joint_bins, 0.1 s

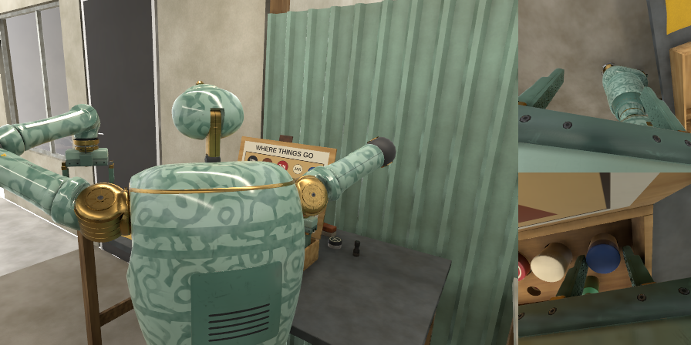R joints -11 113 -5 136 102 -65 122, 336 -366 56, 1 0 -100, -80 -60 0, 51. L joints 138 60 -105 108 157 -126 92, 449 307 289, 0 0 -100, 0 -100 0, 110. Torso joints 253. Base. Camera -672 169 599, 91 -34 -23, -34 -94 4

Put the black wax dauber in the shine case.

131 129 127 128 130 128 127 118 128 128 128 128 128 128 128 255 128 128 128 128
